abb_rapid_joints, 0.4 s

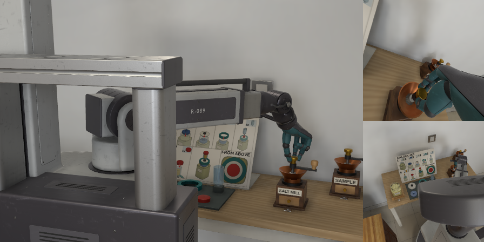R joints 40 88 54 3 -52 -5, 551 -398 165, -1 2 -100, 80 -60 -2, 20, tips 14 30 122, 24 64 123, 6 65 123, -8 30 72, -16 31 63. Torso joints 687. Base. Camera -942 -459 594, 94 28 -21, 29 -96 0
MoveAbsJ [40.5,87.8,54.0,3.2,-51.8,-4.7], vmax, fine, tool0;
g_MoveTo 19.8;
Set_thumb [14.2,30.0,121.8];
Set_index [24.2,64.4,123.1];
Set_middle [5.9,65.2,122.8];
Set_ring [-8.5,29.9,72.3];
Set_little [-16.4,30.7,62.5];
Set_torso [687.5];
Set_base [0.0,0.0,0.0];

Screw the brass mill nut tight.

MoveAbsJ [30.6,87.9,86.0,-33.1,-70.1,64.6], vmax, fine, tool0;
g_MoveTo 4.9;
Set_thumb [16.8,44.5,116.8];
Set_index [22.1,54.4,121.1];
Set_middle [6.4,58.4,120.6];
Set_ring [-8.4,28.5,66.8];
Set_little [-15.9,30.1,59.1];
Set_base [0.0,-0.1,0.0];
